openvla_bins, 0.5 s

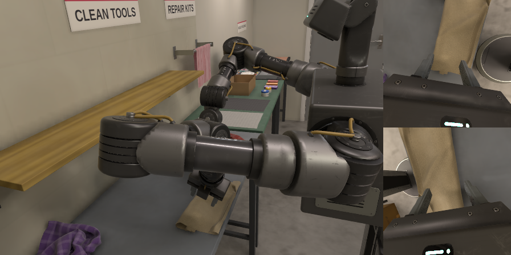R 62 174 1043, -4 99 10, -92 -8 38, 75. L 37 215 877, -11 62 77, 89 42 -20, 59. Base. Camera 637, -8 -92 -38

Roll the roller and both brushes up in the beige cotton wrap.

125 155 135 129 127 130 168 128 128 128 128 128 128 136 128 128 128
